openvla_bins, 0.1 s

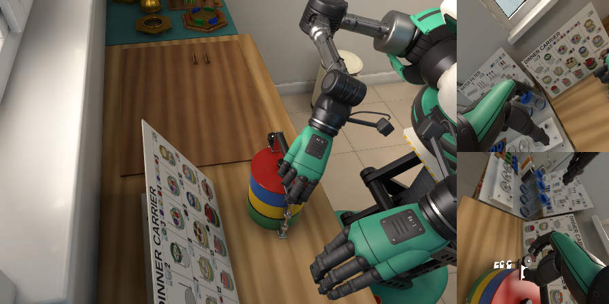R 140 75 754, -25 59 77, -35 69 -64, 35, tips 15 21 124, 24 71 125, 6 71 125, -10 40 65, -21 39 60. L 183 158 520, -2 67 74, 98 -12 14, 96, tips 15 12 123, 21 -106 124, 4 -106 125, -13 -107 122, -28 -104 102. Base. Camera 802, 2 -67 -74

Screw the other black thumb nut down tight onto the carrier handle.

128 129 129 128 128 128 99 128 128 128 128 128 128 128 128 128 128 128 129 128 128 128 128 128 128 128 128 128 255 128 128 128 128 128 128 128 128 128 128 128 128 128 128 128 128 128 128
